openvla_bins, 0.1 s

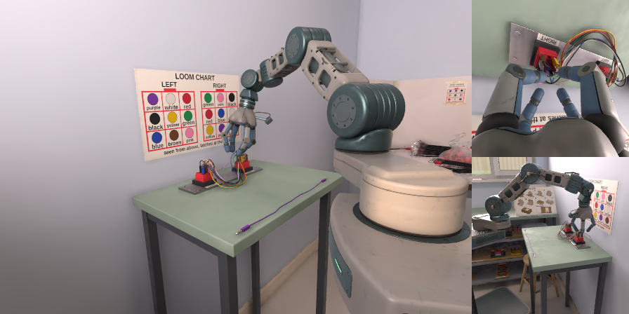R 1 -28 960, -24 96 11, -89 -17 -42, 35, tips 0 -22 154, 33 0 158, 0 32 157, -32 0 157. Base. Camera 1120, -4 -98 -22

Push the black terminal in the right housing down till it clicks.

128 128 128 128 128 128 107 128 127 127 128 128 128 128 128 128 128 128 128 128 128 128
